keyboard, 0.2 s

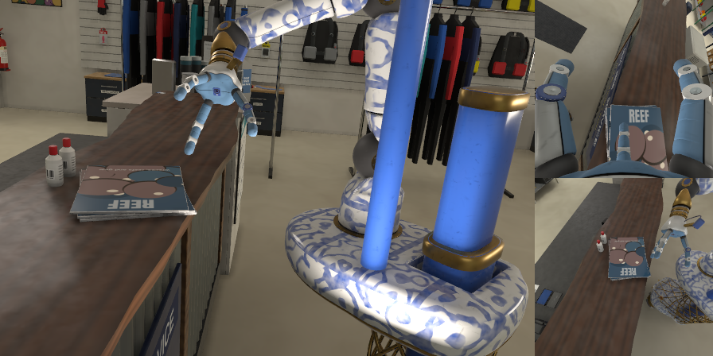R -94 189 859, -8 57 -82, -100 -1 9, 142, tips 0 -82 147, 71 41 147, -71 41 147. Camera 366, 2 31 95, 100 -8 0

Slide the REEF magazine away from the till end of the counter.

> a42 f15 s1 i6 j2
